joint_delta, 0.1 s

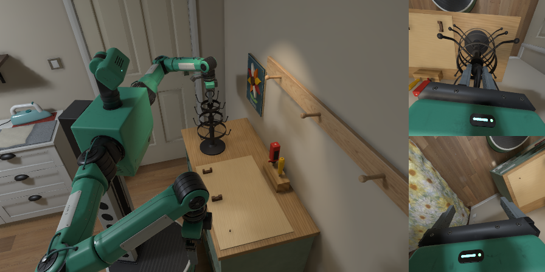R joints 102 78 -77 106 -81 113 -150, 477 -483 474, 0 -1 -100, 0 100 -1, 110. L joints 132 95 -118 126 95 -103 47, 381 476 368, 0 0 -100, -26 97 0, 25. Torso joints 749. Base. Camera 603 -915 1195, -15 77 -62, 99 15 -6

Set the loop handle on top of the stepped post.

L495502498502495506499475 B500500500
